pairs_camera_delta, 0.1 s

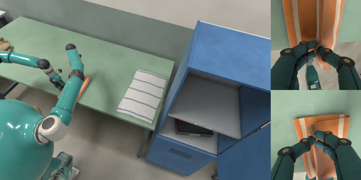R -467 -144 1373, -6 63 78, 94 29 -16, 0, tips 0 -8 146, 12 5 147, -12 5 147. L -531 -9 1263, 28 68 68, 91 4 -41, 0, tips 0 9 145, 12 -5 147, -12 -4 146. Base. Camera 1911, 9 -61 -79

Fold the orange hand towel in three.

R: position x=-6 y=+5 z=+16 rotation rx=+0.2 ry=+1.0 rz=-0.5 thumb thumb_x=+0 thumb_y=+30 thumb_z=-20 index index_x=+0 index_y=-24 index_z=-14 middle middle_x=+0 middle_y=-24 middle_z=-14 | L: position x=-9 y=+12 z=+12 rotation rx=-1.1 ry=+1.4 rz=-0.5 thumb thumb_x=+0 thumb_y=-30 thumb_z=-19 index index_x=+0 index_y=+24 index_z=-13 middle middle_x=+0 middle_y=+23 middle_z=-14
